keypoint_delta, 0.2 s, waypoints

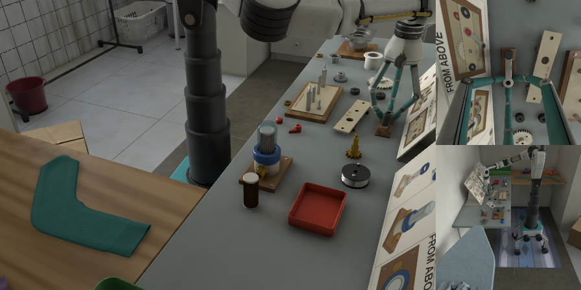R 406 534 897, -4 100 -1, -55 -1 83, 19, tips 0 -16 199, 13 8 200, -13 8 199. Base. Camera 1377, -3 56 83, 100 5 0

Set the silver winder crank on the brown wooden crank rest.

R500497501502501495497501503t500498500i500501500m500501500
